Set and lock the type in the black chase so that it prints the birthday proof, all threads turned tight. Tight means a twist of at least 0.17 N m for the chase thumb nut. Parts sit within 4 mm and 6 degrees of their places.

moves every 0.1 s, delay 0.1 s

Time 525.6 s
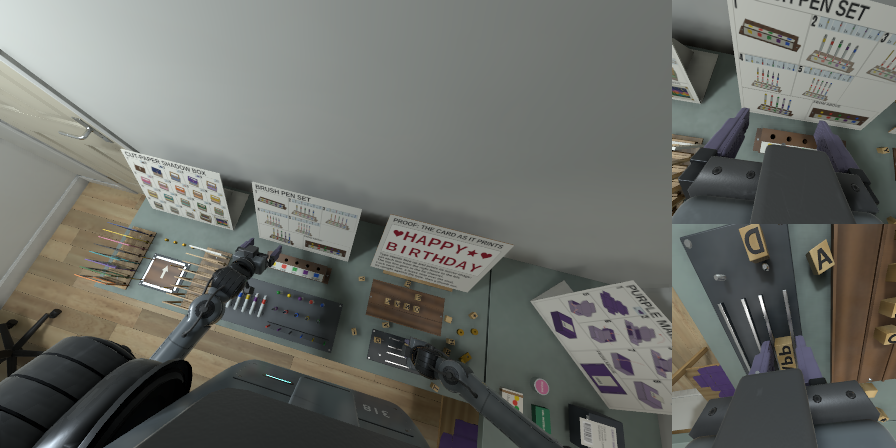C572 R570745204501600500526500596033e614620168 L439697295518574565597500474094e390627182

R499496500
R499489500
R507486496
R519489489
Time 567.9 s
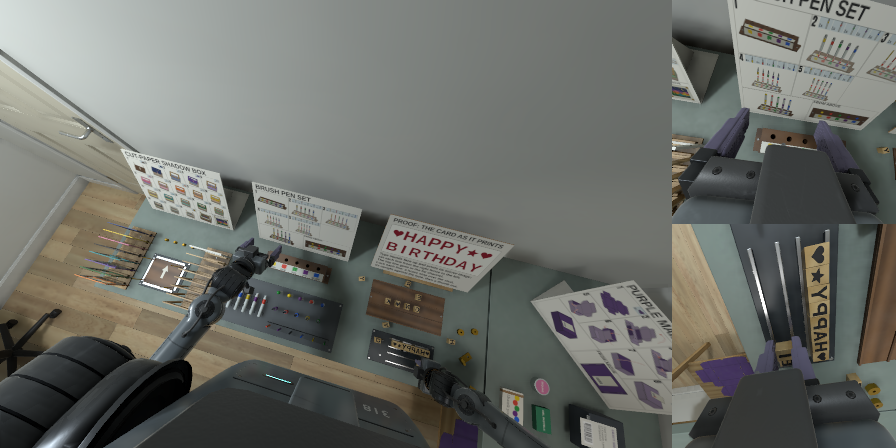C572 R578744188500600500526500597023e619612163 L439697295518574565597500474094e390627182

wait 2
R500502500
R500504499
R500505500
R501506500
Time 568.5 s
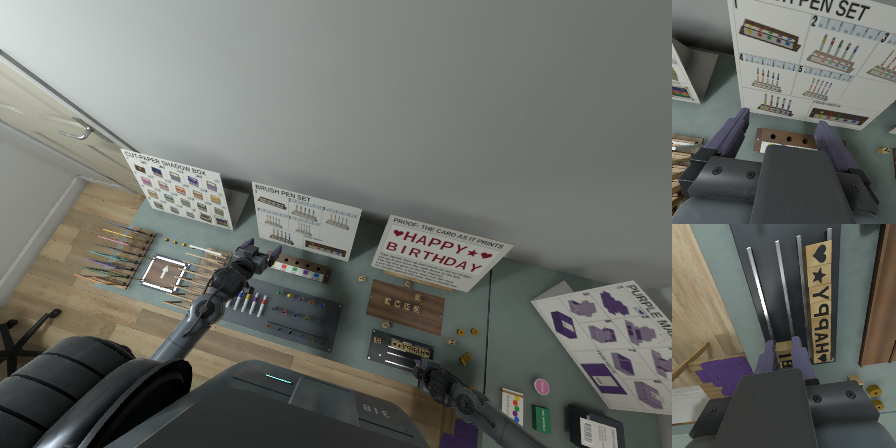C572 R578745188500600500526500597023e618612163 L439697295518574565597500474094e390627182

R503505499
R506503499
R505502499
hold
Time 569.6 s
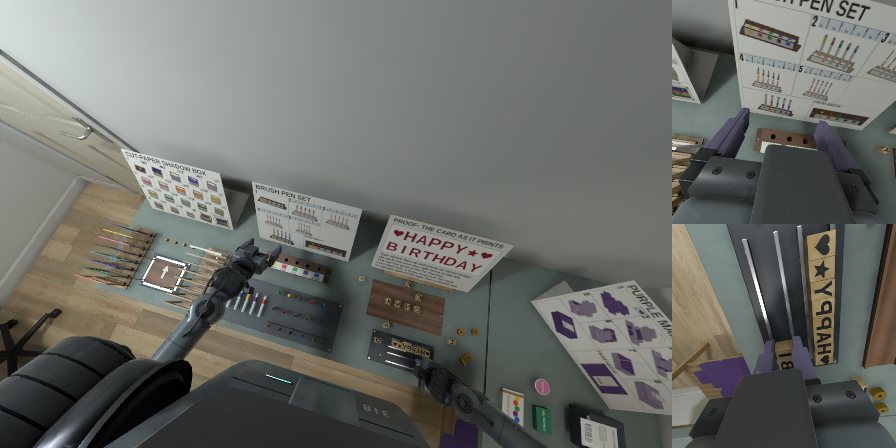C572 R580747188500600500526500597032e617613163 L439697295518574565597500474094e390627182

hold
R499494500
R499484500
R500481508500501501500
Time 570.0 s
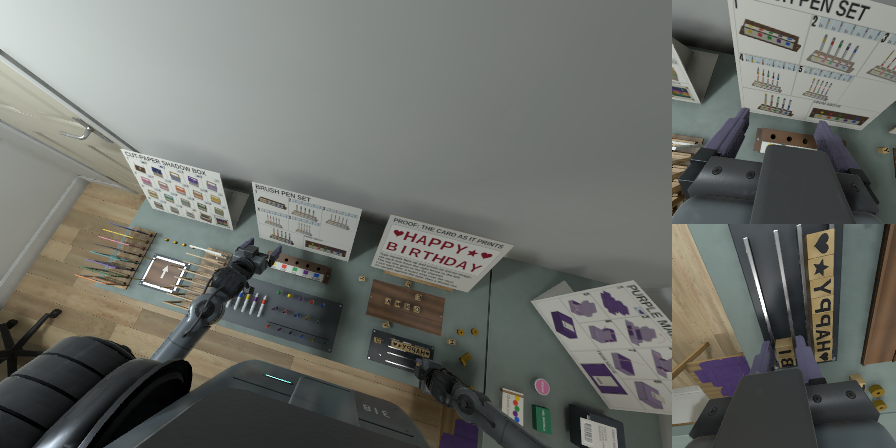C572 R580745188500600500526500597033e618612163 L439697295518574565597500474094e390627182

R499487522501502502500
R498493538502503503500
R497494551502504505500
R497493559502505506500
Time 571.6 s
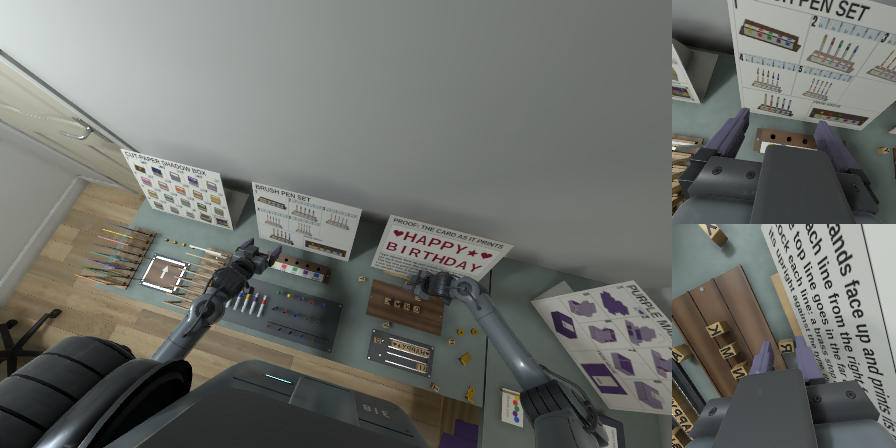C572 R575740265477597512546500589033e608631196 L439697295517574565597500474094e390627182

R500506499
R500504499
R500502500
hold
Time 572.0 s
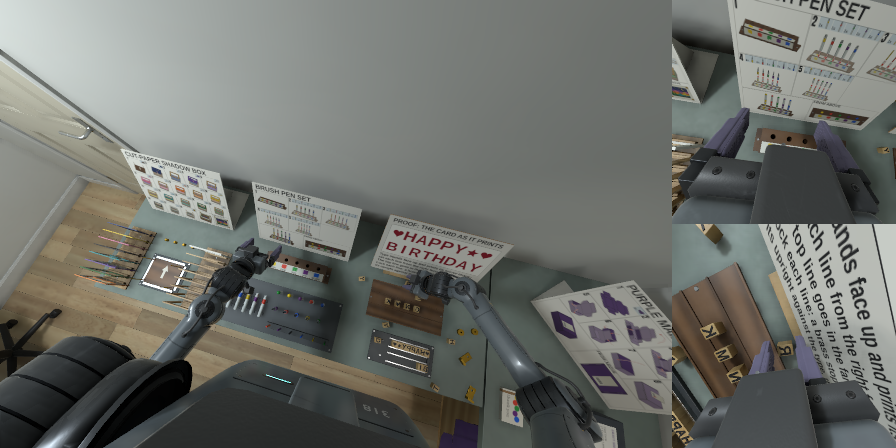C572 R575743265477597512546500589033e607632197 L439697295518574565597500474094e390627182

hold
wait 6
R500501499500501500500
R501503499500502500500
R501506499
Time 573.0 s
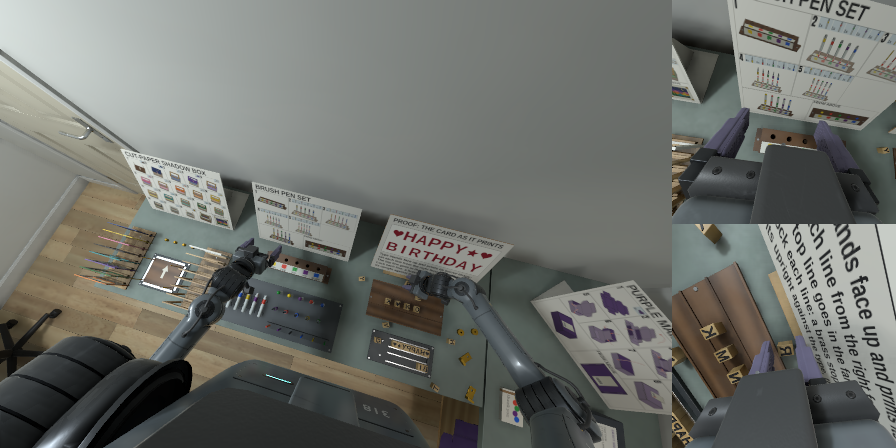C572 R575743265477597512547500588033e606632197 L439697295518574565597500474094e390627182

R500509500
R500509501
R500508501500500500484
R500505500
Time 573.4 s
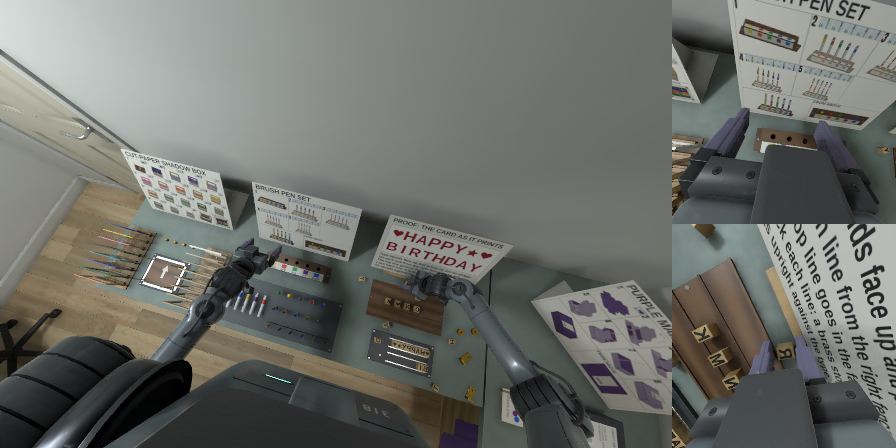C572 R575747265477597512548500588033e605633198 L439697295518574565597500474094e390627182

hold
hold
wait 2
R500498500500500500491
R500487500
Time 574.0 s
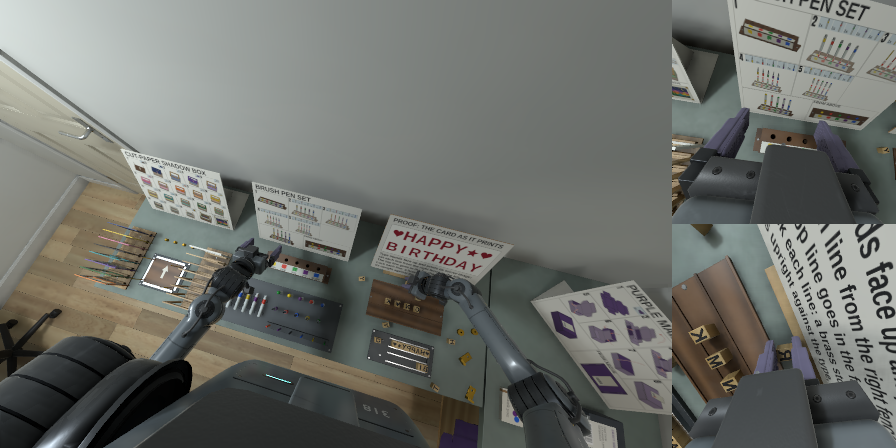C572 R575748265477597512548500588023e604633199 L439697295518574565597500474094e390627182

R500476498
R500474486500498500500e518485485
R499478472500497500500
R499485456500496500500
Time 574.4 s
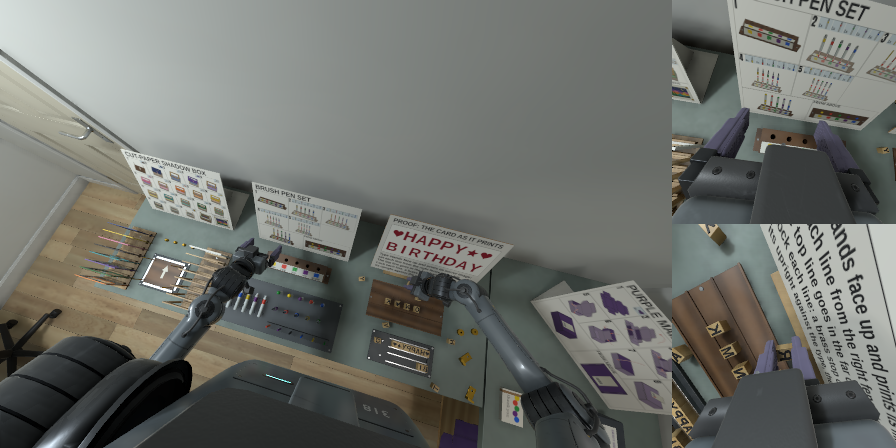C572 R575739263477597512547500588023e609629194 L439697295518574565596500474094e390627182

R498491446500495501500
R498495442500495501500
R498497441500495500500
R497499441500495500500
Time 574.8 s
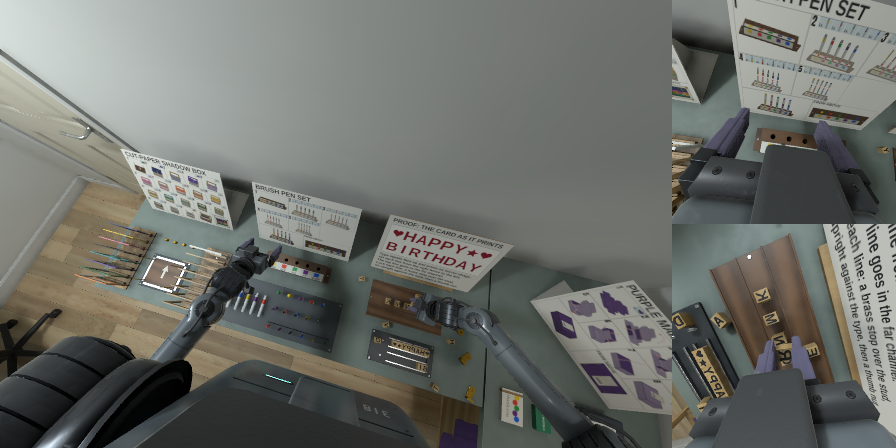C572 R573734240476597511540500591023e615620179 L437697294517574565597500474094e389626181

R498500442500495500500
R498502442500495500500
R498504442500495500500
R498506445500495500500
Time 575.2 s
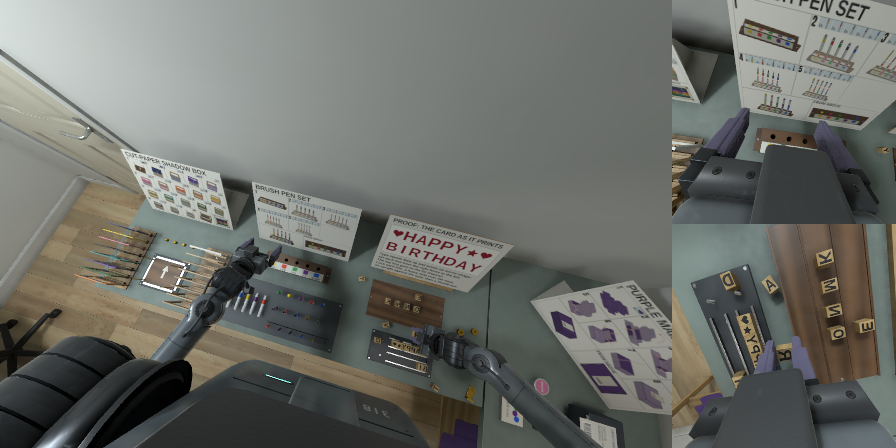C572 R572734214476597509533500594023e620610168 L437697294517574565597500474094e389626181

R499506451500495500500
R499504462500496500500
R500503474
R500509487500499500500
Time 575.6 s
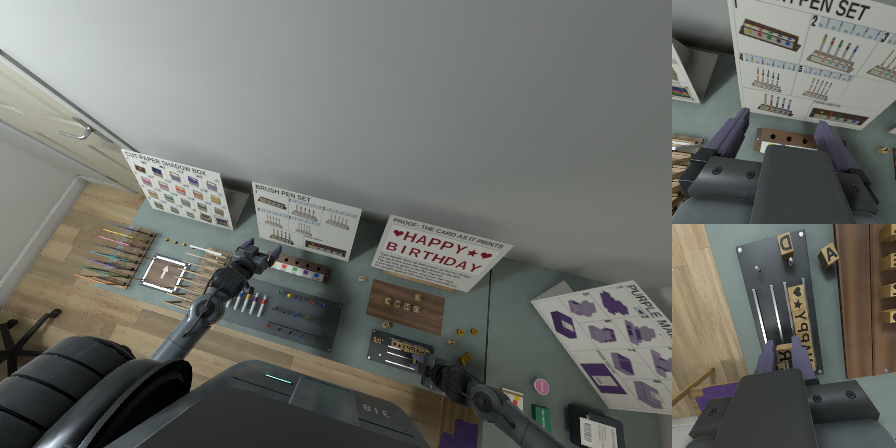C572 R571736194475597507527500596023e620605162 L437697294517574565597500474094e389626181

R499515496
R499513500
R500509500
hold
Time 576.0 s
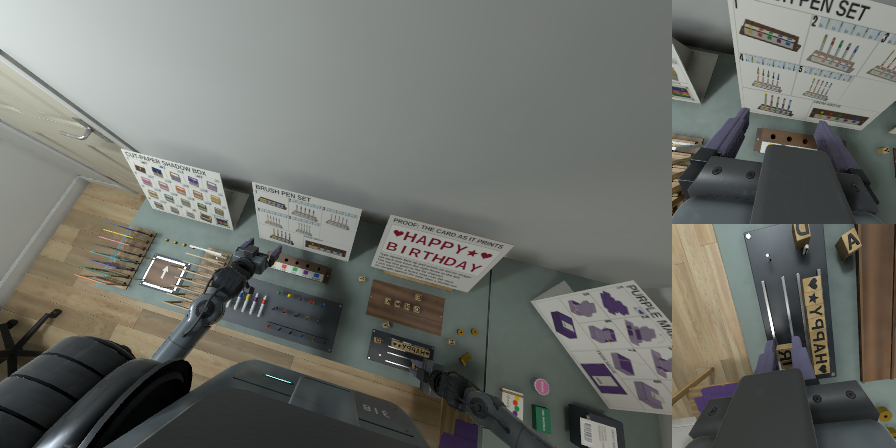C572 R571741189475597507525500597023e618608161 L437696294517574565597500474094e389626181

hold
hold
hold
R500502500
R500504500500500501500
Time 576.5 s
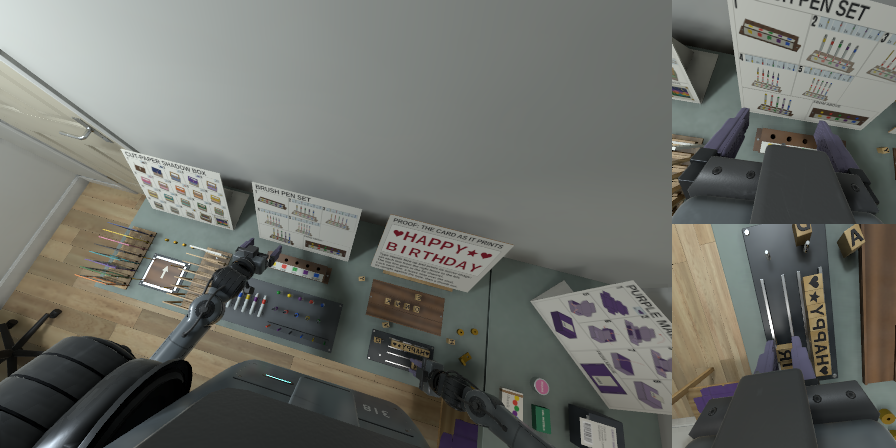C572 R571742189475597507525500597023e618609161 L437697294517574565597500474094e389626181

R500505500
R500506500
R503505499
R506503499
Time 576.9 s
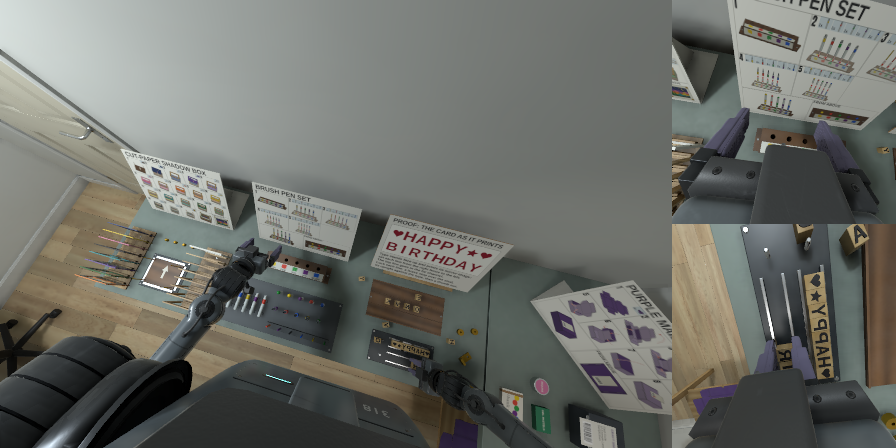C572 R571744189474596507526500597023e617610161 L437697294517574565597500474094e389626181

R505501499
hold
hold
R502501499500500499510
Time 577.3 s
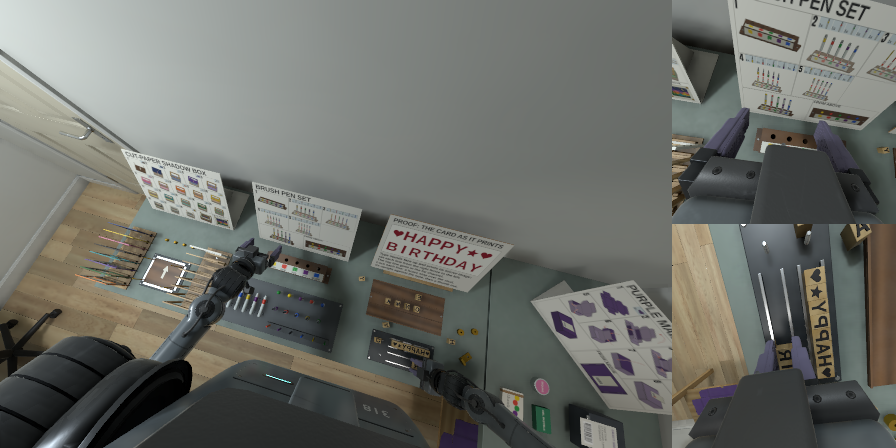C572 R572745189474596507525500597023e617610161 L437696294517574565597500474094e389626181

hold
hold
hold
hold
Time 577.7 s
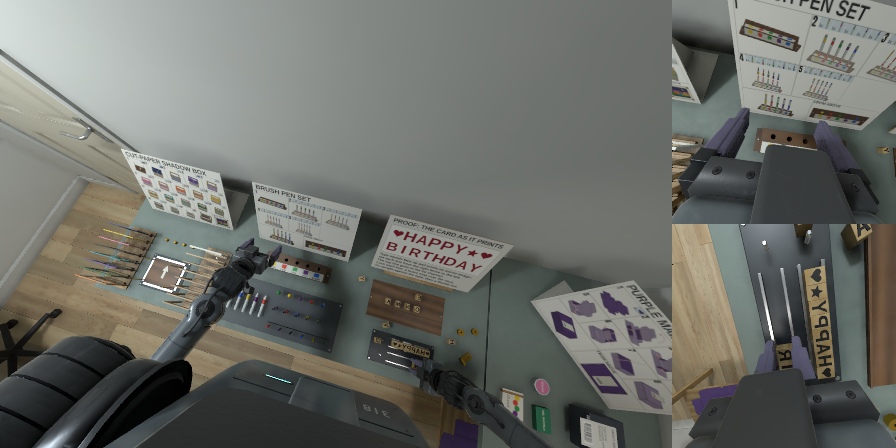C572 R572745189474596507525500597025e617611161 L437696294517574565597500474094e389626181

hold
R500498500
R500490500
R501483500499502500500
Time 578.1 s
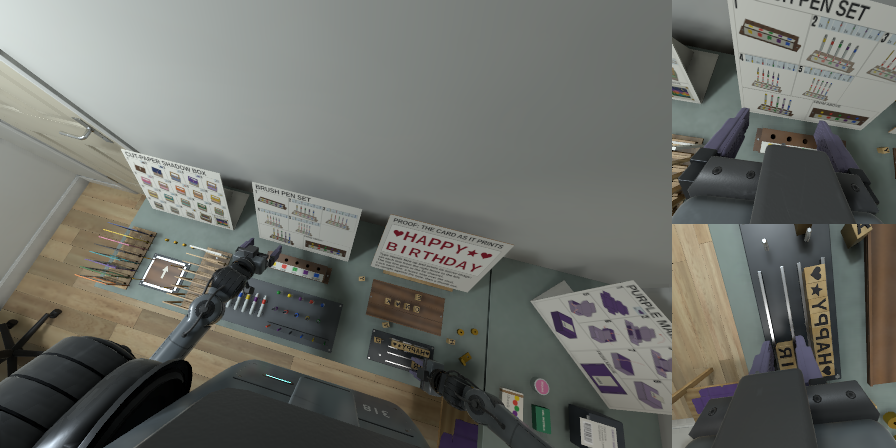C572 R573745189475596507525500597033e617610161 L437696294517574565597500474094e389626181

R503486497497510499500
R506493493495520499500
R509496488492530498500
R514497485490538497500
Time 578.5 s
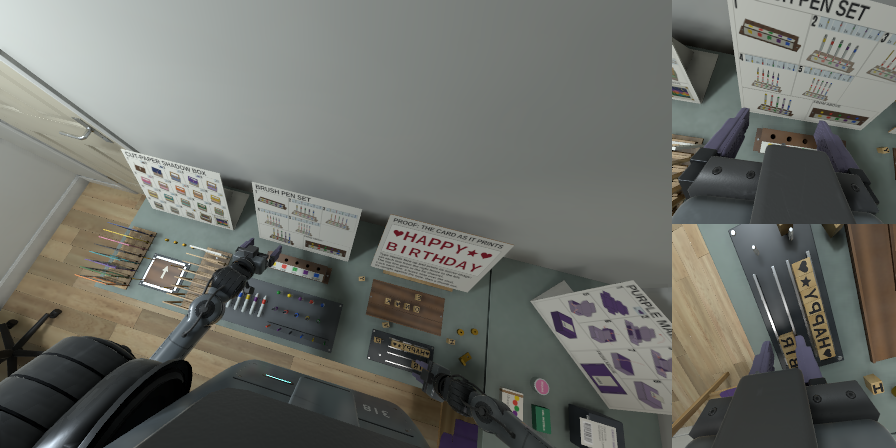C572 R575739186477597506546505589033e619605160 L437697294517574565597500474094e389626181

R515498485491541497500
R514499485492542496500
R514500485492543496500
R513501485493543496500
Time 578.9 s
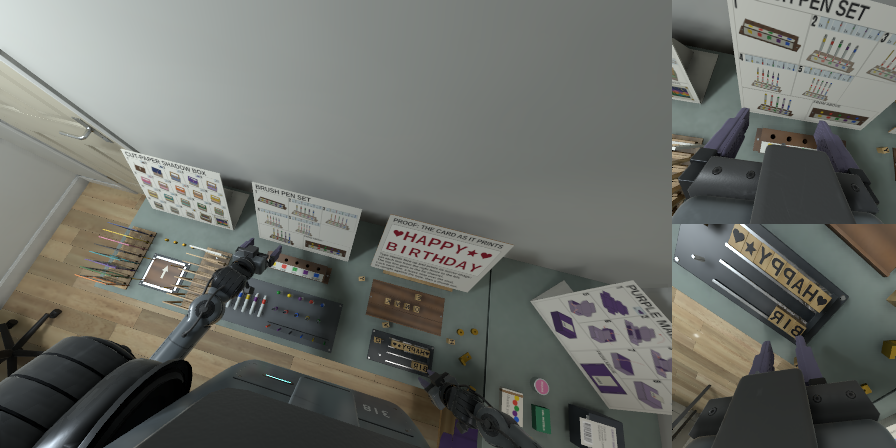C572 R581739180486599504589511543033e619602156 L437697294517574565597500474094e389626181

R514503485494542495500e497498493
R514504484495542495500
R514504485496540495500
R512503486497536496500
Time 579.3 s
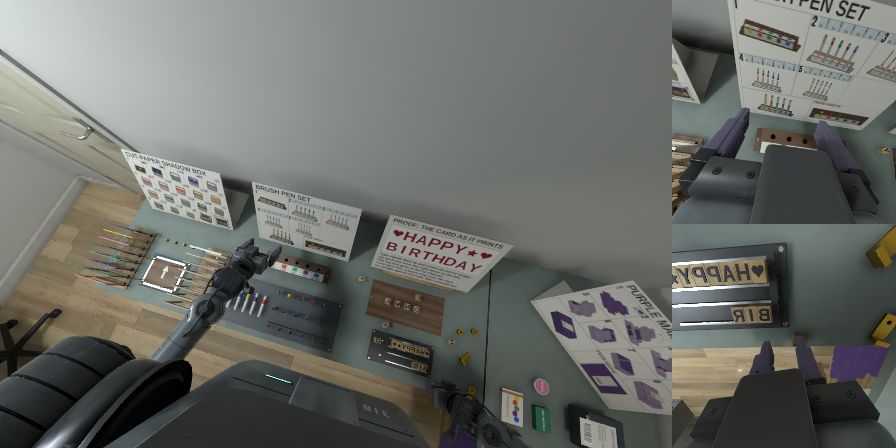C572 R587740173495600501598505479033e618601152 L437697294517574565597500474094e389626181

R509502490499528496500
R507501493499520497500
R503504497499510499500
R501506500
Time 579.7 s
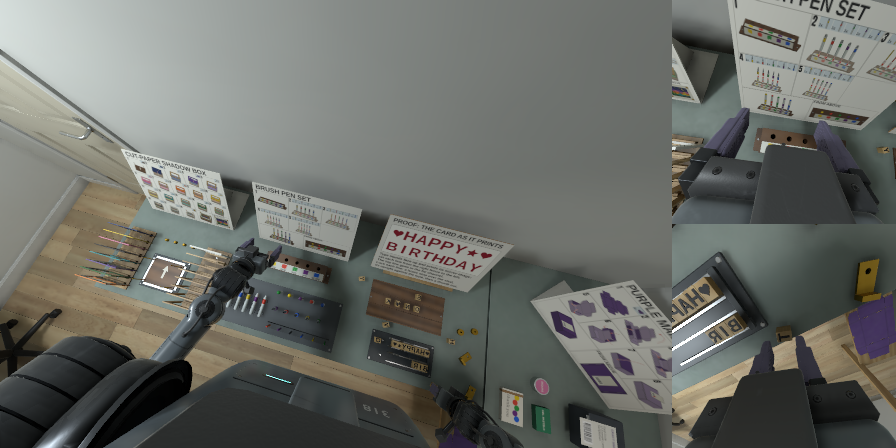C572 R591741169500600500583500444033e615601148 L437697294517574565597500474094e389626181

R499507501
R500506500
hold
hold
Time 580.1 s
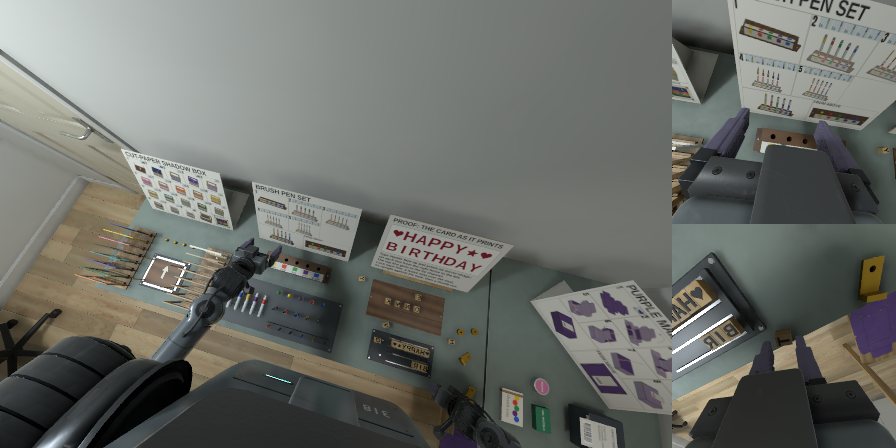C572 R591744169500600500583500444033e614603148 L437697294517574565597500474094e389626181

hold
hold
R499507499
R499513499500501500500
R499512500
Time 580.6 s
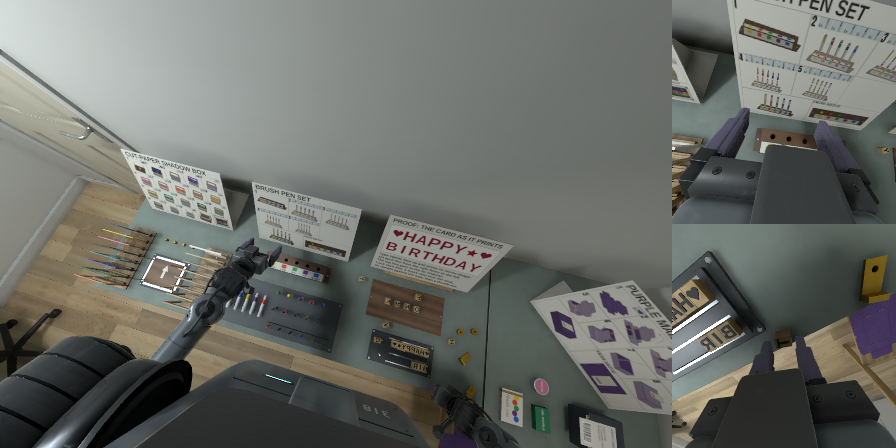C572 R591745169500600500583500444033e613605148 L437697294517574565597500474094e389626181

R500508501500500500484
R500504500
hold
hold
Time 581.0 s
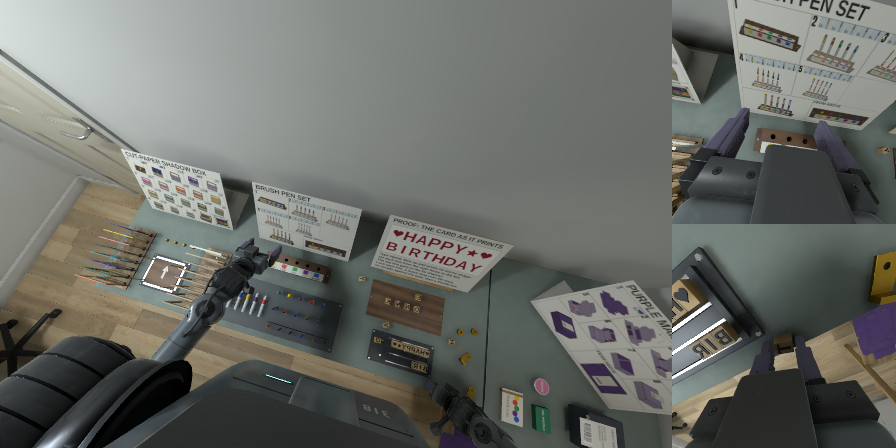C572 R591749169500600500583500444025e610608148 L437697294517574565597500474094e389626181

hold
hold
R500498500500500500491
R500488500
R500477501500502500500
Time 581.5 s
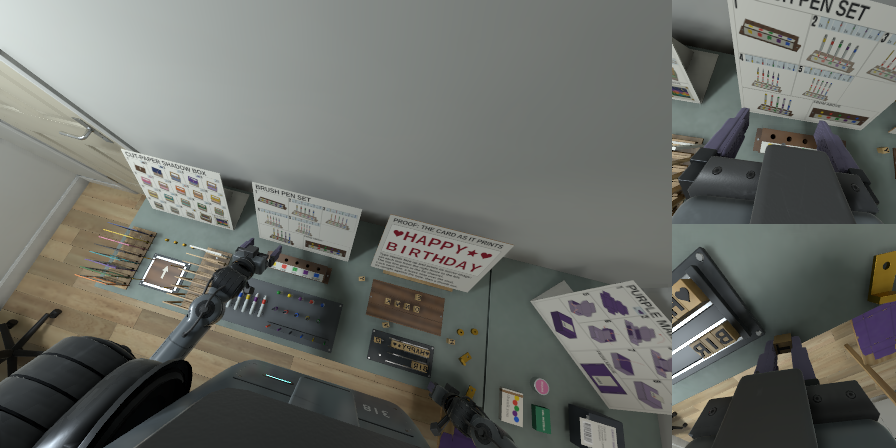C572 R591748169500600500582500443023e611608148 L437697294517574565597500474094e389626181

R496475509500510500500
R489479519500519500500
R481487526500529500500
R477493529500537499500e490511494
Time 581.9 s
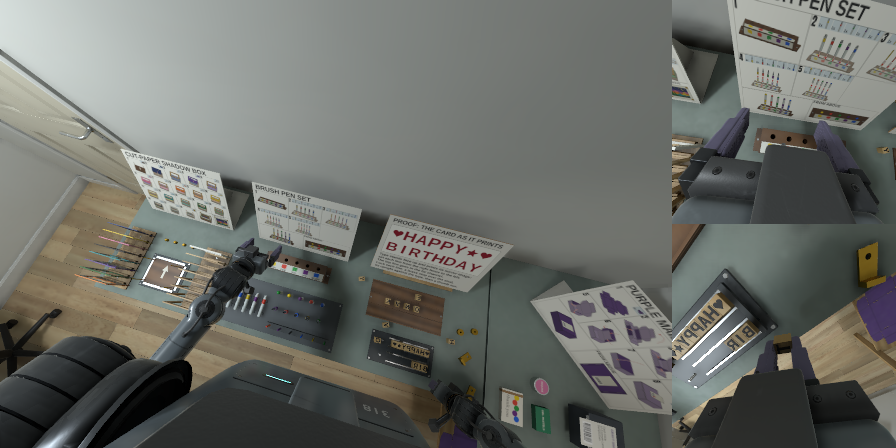C572 R587738174500600500569500428023e615601148 L437697294517574565597500474094e389626181

R474498528500540500500
R473500526501540500500
R472502520501540500500
R472504515500538500500
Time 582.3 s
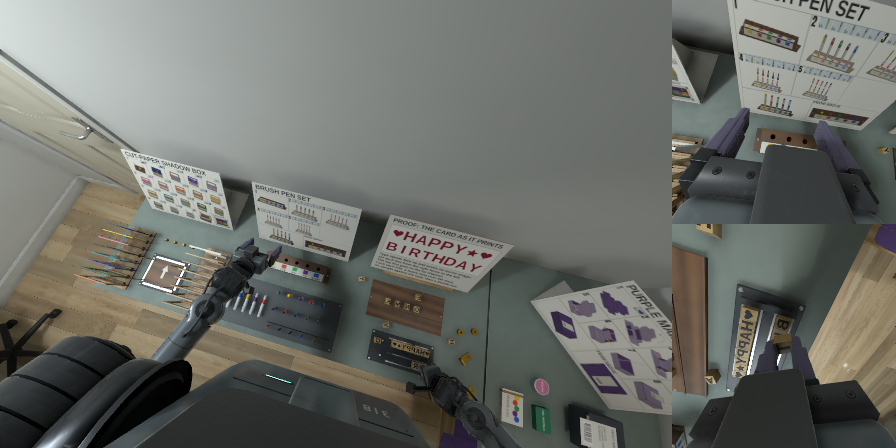C572 R578737187500600500515500401023e609608144 L439697295518574565597500474094e390627182

R478503510500530500500
R486502506500520500500e483509494
R494508502500510500500e490508500
R498514501e492510503
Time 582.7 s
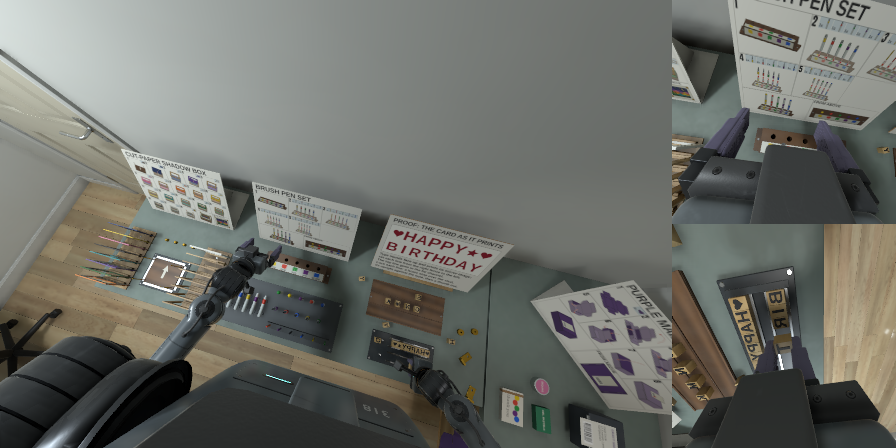C572 R568738190500600500477500403023e596615138 L437696294517574565597500474094e389626181

R499514500
R500509500
R500504500
hold
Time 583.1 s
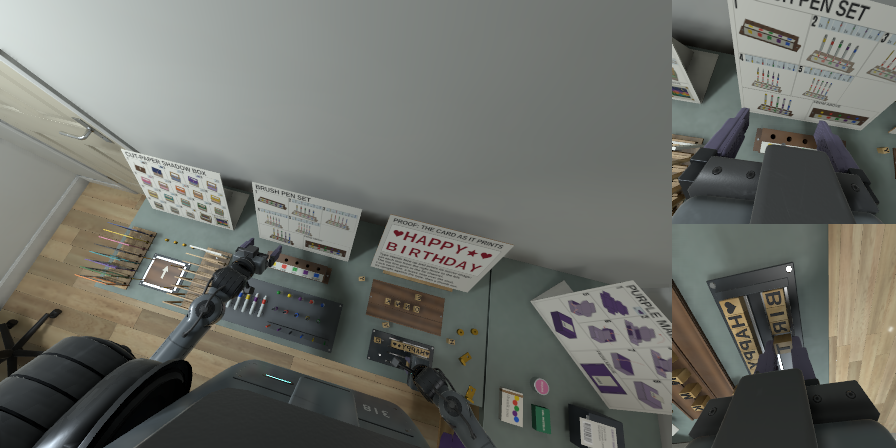C572 R567744190500600500474500403023e593618139 L437697294517574565597500474094e389626181

hold
R501502500
R501504499
R500505500
R501506500
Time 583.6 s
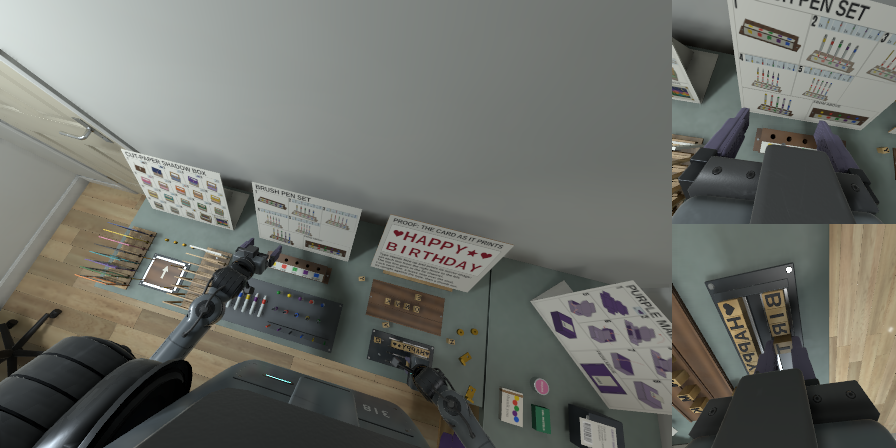C572 R567745190500600500475500403023e593619140 L437697294517574565597500474094e389626181

R503505499
R505503498
R504501499
hold
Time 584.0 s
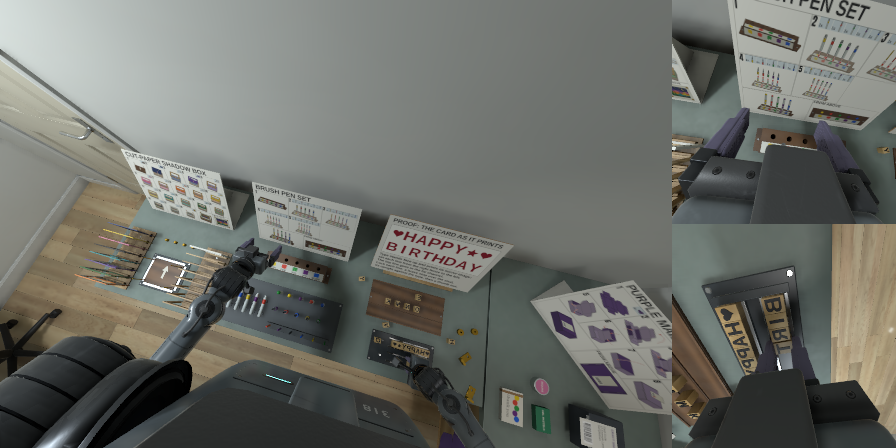C572 R569747190500600500475500403023e592620140 L437697294517574565597500474094e389626181

hold
R501500500500500500510
hold
hold
hold
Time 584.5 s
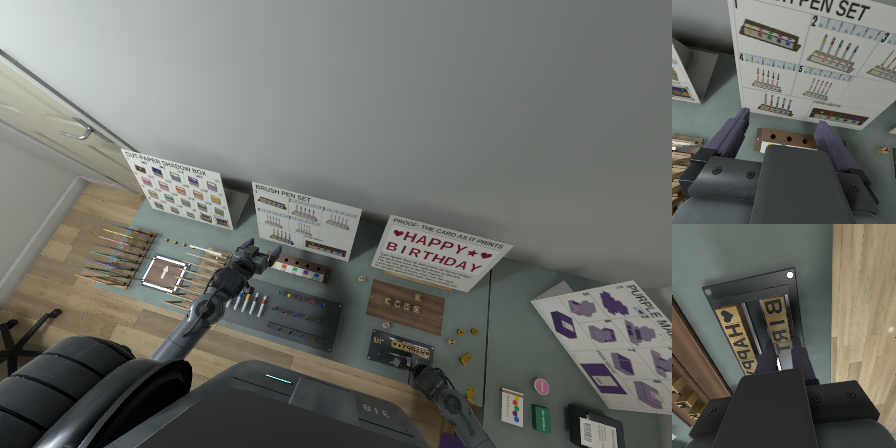C572 R569747190499600500474500403023e593620140 L437697294517574565597500474094e389626181

hold
hold
R500495500
R500484500
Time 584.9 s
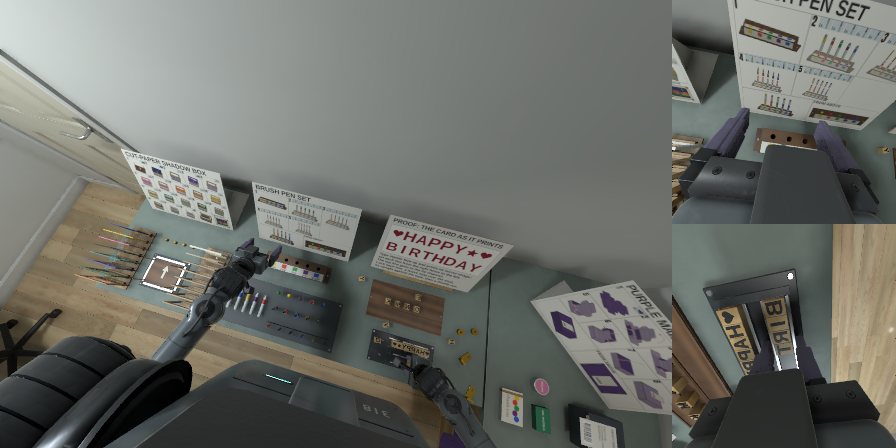C572 R569746190500600500474500403033e593620140 L437697294517574565597500474094e389626181

R506481502500494500500
R515488506500484500500
R526493513500473500500e528492519
R535494517500463500500e535490527
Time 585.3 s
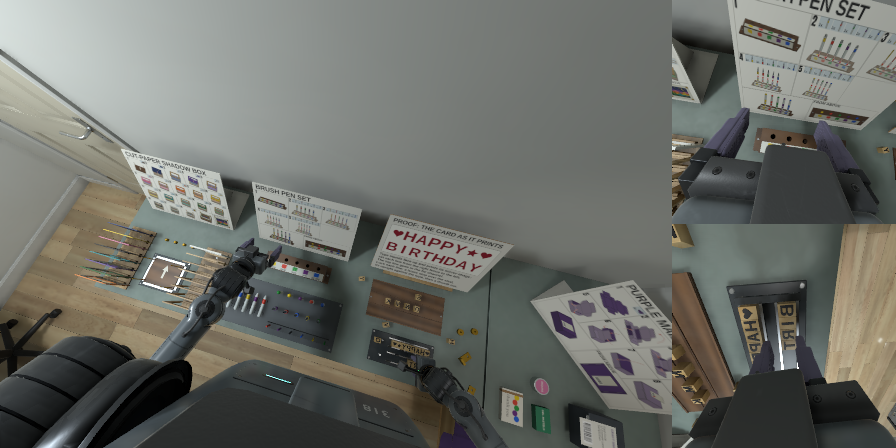C572 R573740192500600500491500400033e598615140 L437697294517574565597500474094e389626181

R541495519500457500500e534488529
R541497519500456500500
R541499519500456500500
R542501519499455500500
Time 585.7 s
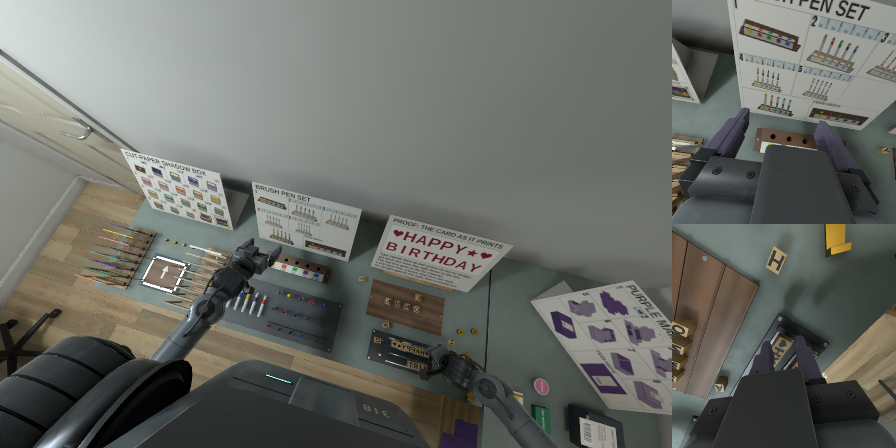C572 R591738200500600501553500415033e612611152 L437697294517574565597500474094e389626181

R541503519499457500500
R537505518500460500500
R530505514500466500500
R523503510500475500500
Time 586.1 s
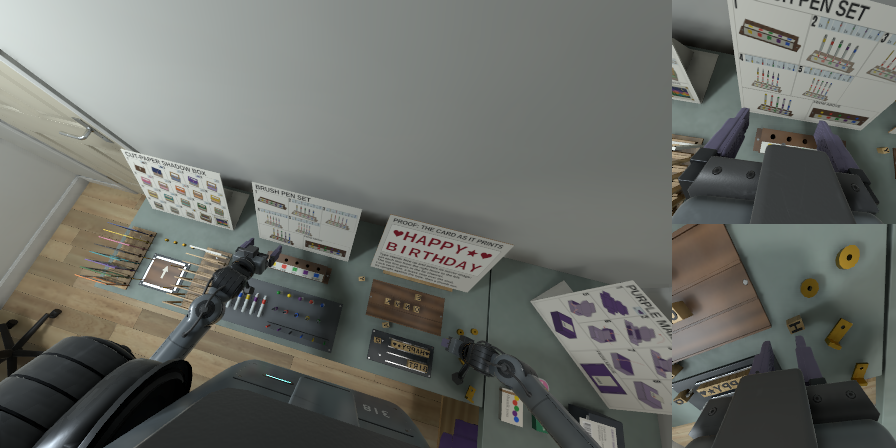C572 R608740208500600500593500464033e618609162 L437697294517574565597500474094e389626181

R514503506500485500500
R506506502500494500500
R500507501
R499506500
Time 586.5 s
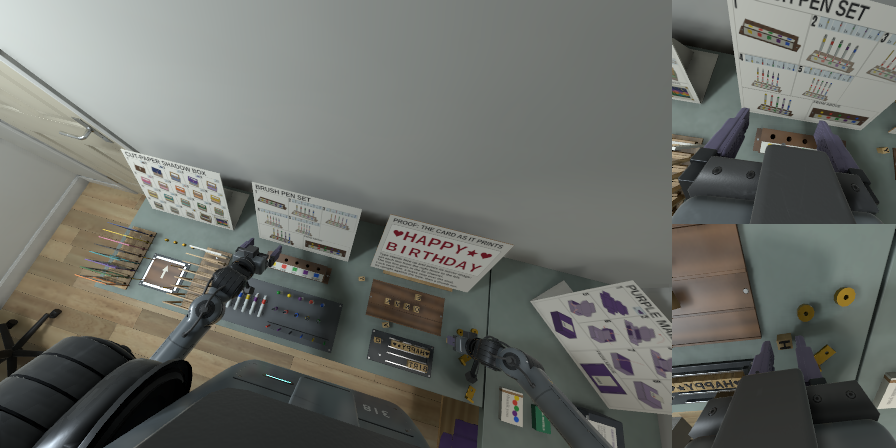C572 R613742210500600500598500482033e619610166 L437697294517574565597500474094e389626181

R500505500
hold
hold
hold
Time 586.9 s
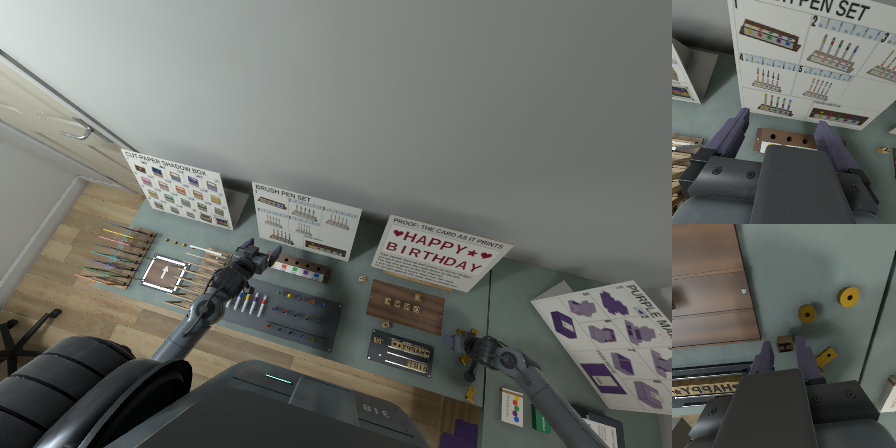C572 R613744210500600500598500482033e618612167 L437697294517574565597500474094e389626181

R500500499500502500500
R499502498500503500500
R499507498500502500500
R499511499
R500511500
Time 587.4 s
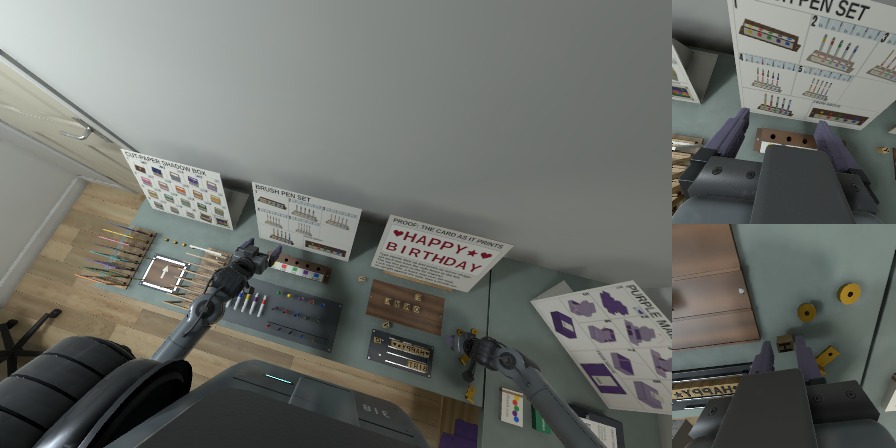C572 R613745210500600500598500479033e617613166 L437697294517574565597500474094e389626181

R500508500500500500484
R500504500
hold
hold
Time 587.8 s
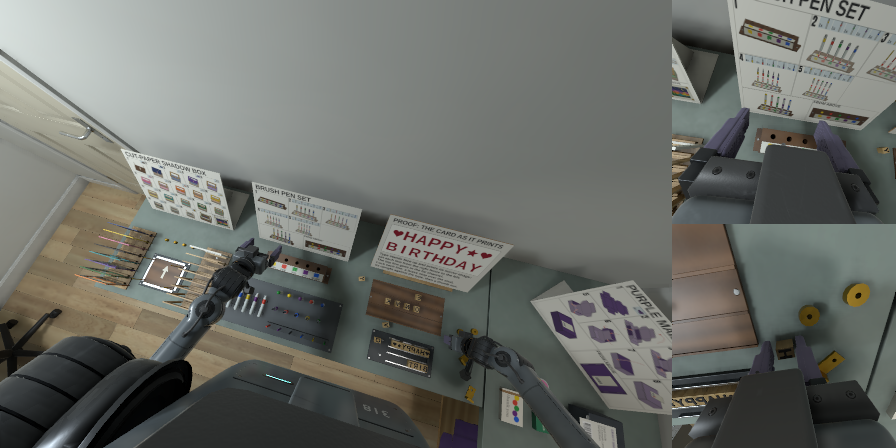C572 R613749210500600500598500479033e615616167 L437697294517574565597500474094e389626181

hold
hold
R500498500
R501488500500500500491
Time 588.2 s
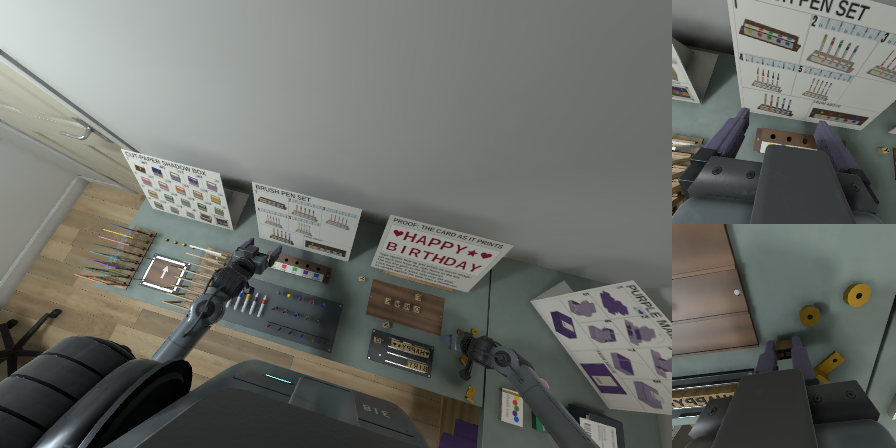C572 R613749210500600500598500479023e615616167 L437697294517574565597500474094e389626181

R499477499500499500500
R490474495500491500500
R477477492500480500500
R464485488500470500500
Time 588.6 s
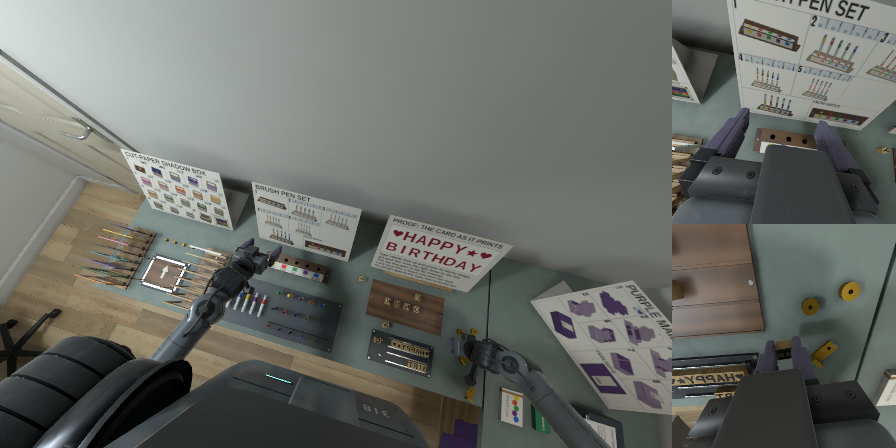C572 R611741209500600500599500485023e619609165 L437697294517574565597500474094e389626181

R457491485500462500500
R453496483500459500500
R453498483500459500500
R452501483499459500500
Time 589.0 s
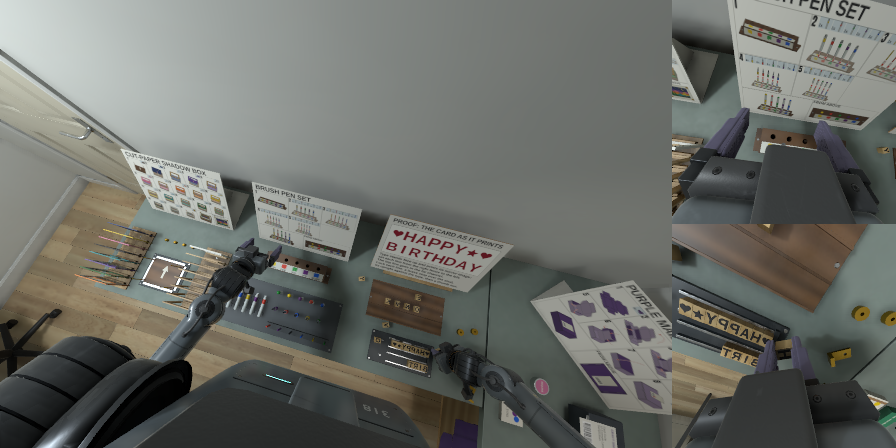C572 R593736202500600500592500538023e621605163 L437697294517574565597500474094e389626181

R453503483500459500500
R456505485500462500500
R461505486500465500500
R469504490500473500500
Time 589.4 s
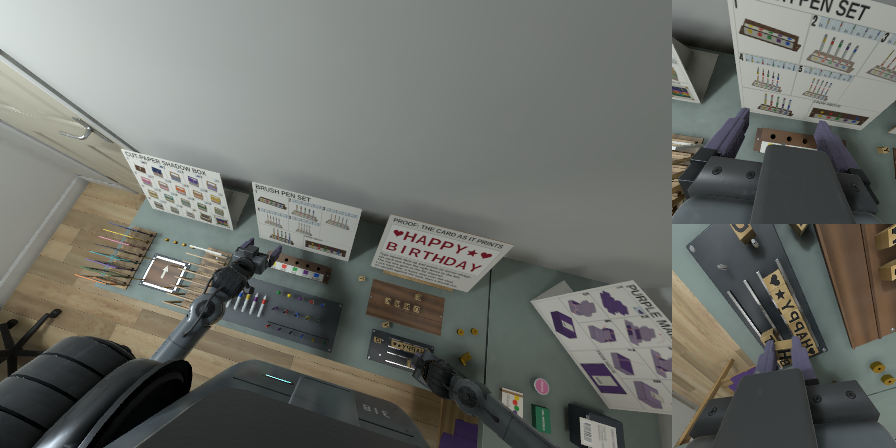C572 R571737194500600500548500588023e617610162 L437697294517574565597500474094e389626181

R478503492500481500500
R490509496500490500500
R497515499e494510505
R500514500
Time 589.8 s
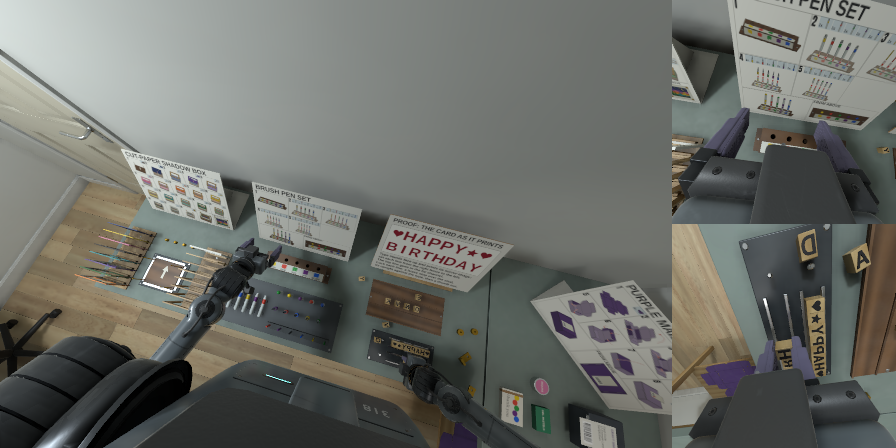C572 R563740191500600500526500597023e614615162 L437697294517574565597500474094e389626181

R500509500
R500504499
hold
hold
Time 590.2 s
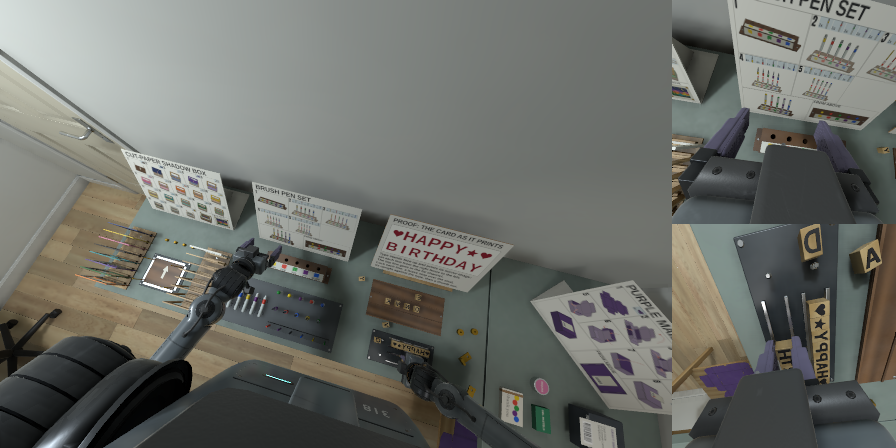C572 R563744191500600500526500597023e612618164 L437697294517574565597500474094e389627181

R501501499500499500500
R501502498
R501502499
R500503500
R500504500
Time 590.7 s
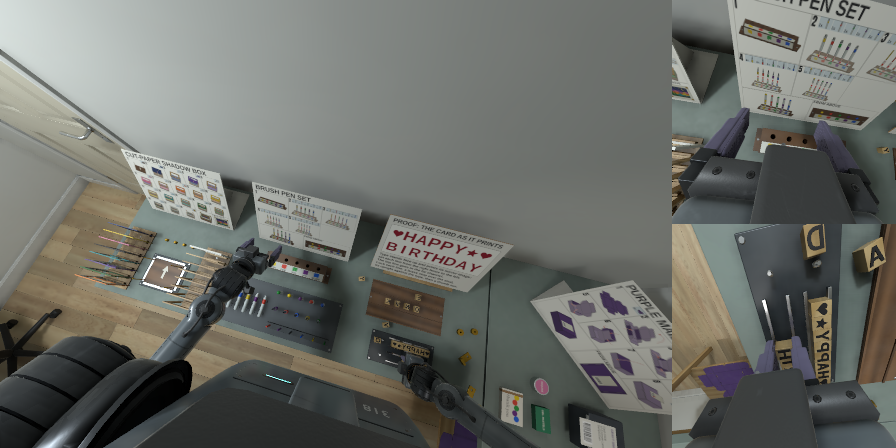C572 R563744191500600500525500597023e612618164 L437697294517574565597500474094e389627181

R501506500
R503505499
R505503499
R505501499
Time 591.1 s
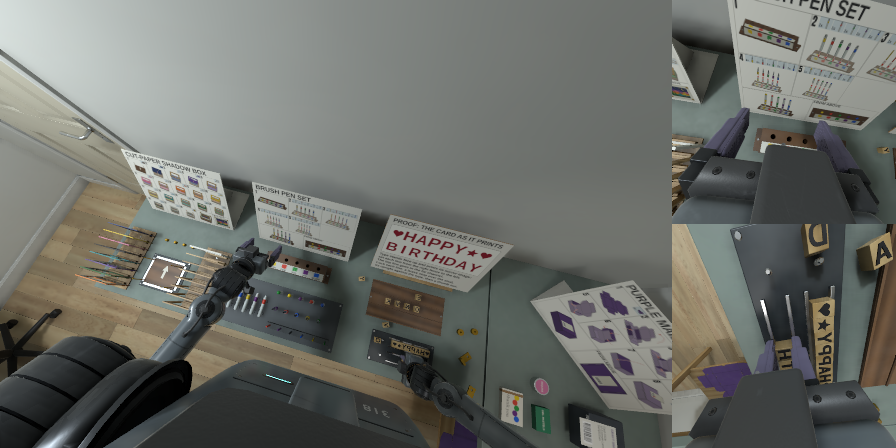C572 R564747191500600500525500597023e611619164 L437697294517574565597500474094e389626181

hold
R502501499499500499500
hold
R502501499500500499500
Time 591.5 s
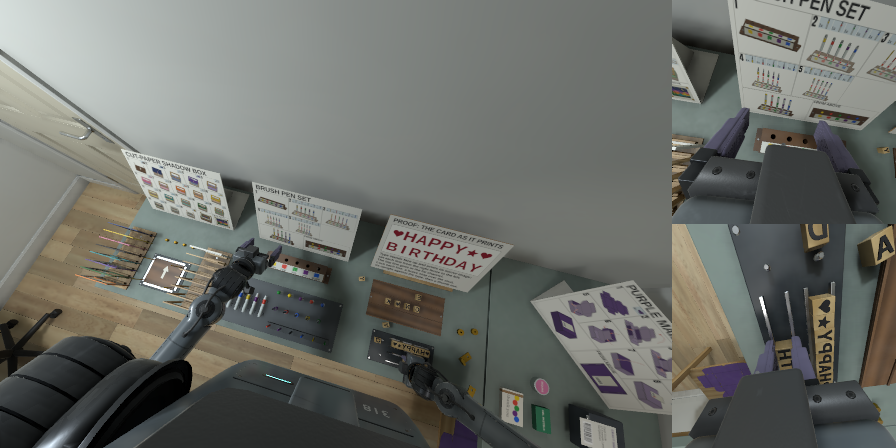C572 R565747191500600500525500597023e611619164 L437697294517574565597500474094e389626181

hold
hold
R502501499500500500510
hold
